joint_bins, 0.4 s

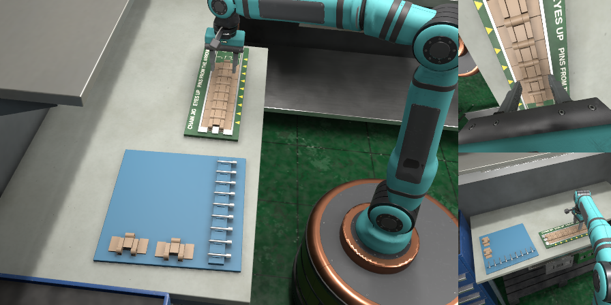R joints 30 3 99 0 78 69, 597 -314 59, 0 0 -100, 99 -15 0, 54. Camera 684 813 896, -7 -68 -73, -100 6 5

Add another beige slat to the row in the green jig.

96 122 135 128 127 159 125
